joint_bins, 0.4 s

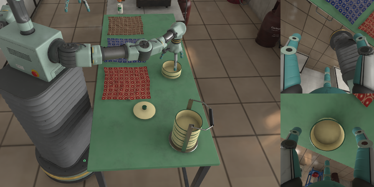R joints 80 53 -68 40 -143 116 95, 546 -591 912, 0 1 -100, 85 53 1, 142, tips 0 -81 147, 70 40 147, -70 40 147. L joints 119 22 -97 84 -104 118 -68, 508 90 1141, 0 0 -100, 0 -100 0, 142, tips 0 82 147, 71 -41 147, -71 -41 147. Torso joints 347. Base. Camera -576 -898 1847, 61 29 -74, 44 -90 1

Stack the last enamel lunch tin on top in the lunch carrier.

129 126 127 124 128 128 126 255 128 128 128 128 128 128 128 128 128 128 128 128 128 128 128 128 255 128 128 128 128 128 128 128 128 128 128 128 128 128
